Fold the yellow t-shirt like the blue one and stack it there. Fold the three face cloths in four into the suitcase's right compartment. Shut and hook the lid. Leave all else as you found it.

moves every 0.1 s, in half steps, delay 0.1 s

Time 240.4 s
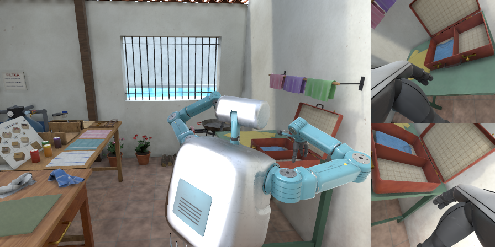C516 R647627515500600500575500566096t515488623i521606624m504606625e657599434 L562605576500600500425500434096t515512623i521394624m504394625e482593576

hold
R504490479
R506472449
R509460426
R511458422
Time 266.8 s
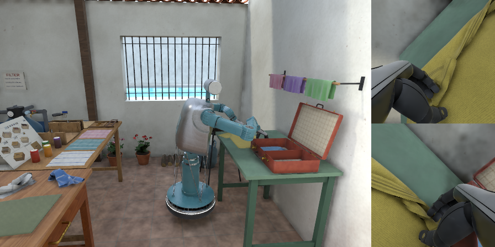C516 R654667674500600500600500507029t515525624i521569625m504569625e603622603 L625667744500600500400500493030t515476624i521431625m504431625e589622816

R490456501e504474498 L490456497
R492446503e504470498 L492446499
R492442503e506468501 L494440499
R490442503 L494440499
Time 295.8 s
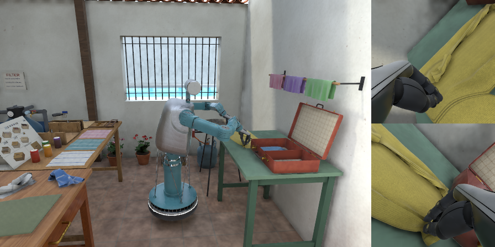C516 R618666670502600500600498509000t513538625i521551626m504551625e562622600 L600655743502600500400502491000t513450622i521451625m503452624e550616810

L500502500t500506500
Lt499506500i500499500
R500502500 Lt499505500i501500500
hold
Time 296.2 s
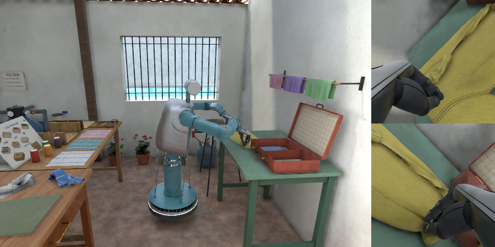C516 R618666670503600500600497509000t513538625i521551626m504551625e562622600 L600655743502600500400502491000t514453621i523450626m503453624e550616810

hold
Li500498501m499496502
hold
L496504500t498505501i501496501m499495502
L488510499t499512502i501491502m499490502e495498507
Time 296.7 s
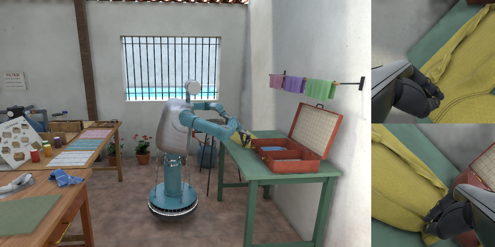C516 R618666670502600500600498508000t513538625i521551626m504551625e562622600 L600655743502600500400502491000t513455620i524449626m502450626e550616810

L477516497498500502500t499522502i500481502m499484502
L475516497t500523501i499480501m499480500
L475520497t501515501i499484500m501486499
L475518497i498492499m502492499
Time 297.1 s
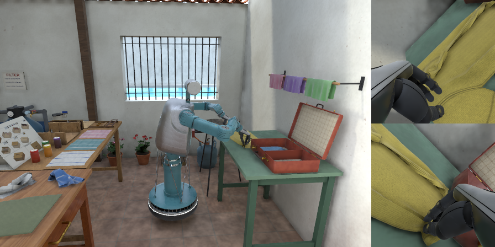C516 R618666670503600500600497509000t513538625i521551626m504551625e562622600 L596658743501600500400501491027t512475623i524432628m501434627e549617811

L473518495500502502500t501501501i499498498m502497499
L473518495t501500500i499501498m501499499
L475518497t501499500
L475516497
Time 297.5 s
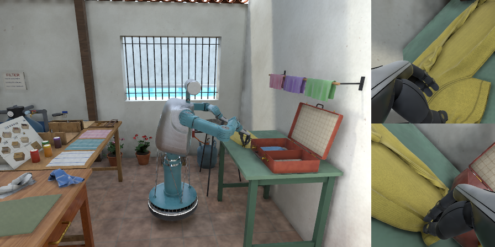C516 R618666670502600500600498509000t513538625i521551626m504551625e562622600 L591662742500600500400500492040t513481623i522426626m503426626e548619812

L479516496500500502500t501499501i499500500
Lm501501500
L496502500t501499501i499501500
hold
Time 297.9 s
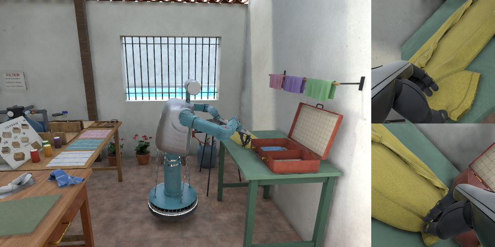C516 R618666670502600500600498509000t513538625i521551626m504551625e562622600 L587664742500600500400500492039t514480624i521426626m503426626e548621812

L500500500
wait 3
L502500500
hold
hold
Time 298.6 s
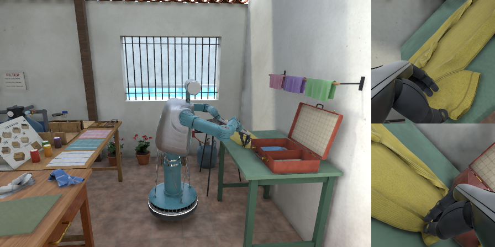C516 R618666670502600500600498509000t513538625i521551626m504551625e562622600 L587664742500600500400500492037t515479625i521427626m504427626e547621812

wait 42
L501510496
L503522494500500498500
L505528493
L503526494500500496500
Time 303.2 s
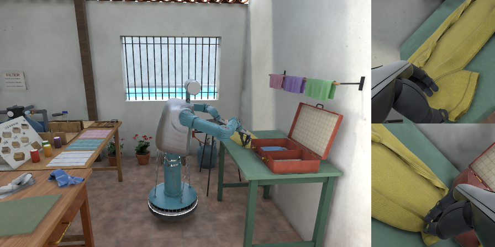C516 R618667670502600500600498509000t513538625i521551626m504551625e562622600 L587667741500600500400500492037t515479625i521427626m504427626e548622811

L501516496
hold
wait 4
L500498502
hold
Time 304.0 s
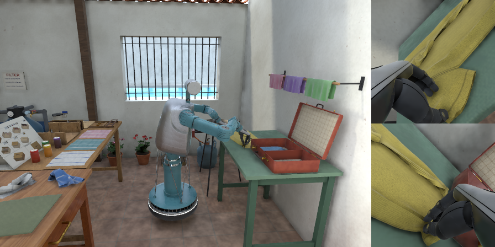C516 R618667670502600500600498509000t513538625i521551626m504551625e562622600 L588670740502600500400502492037t515479625i521427626m504427626e548625811

hold
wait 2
L500502500
L500504500
L500506500
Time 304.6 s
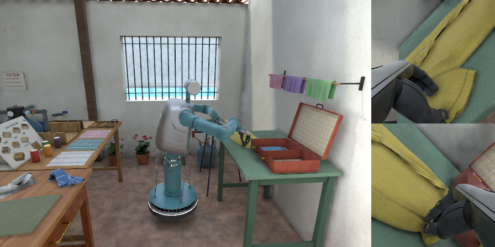C516 R618667670502600500600498509000t513538625i521551626m504551625e562622600 L588670740502600500400502492037t515480625i521427626m504427626e547625811

L500506500
hold
L500506500t501500500
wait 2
Lt501496500i500505500m500505500
L502506500t501495500
L504504500i500506500m500506500
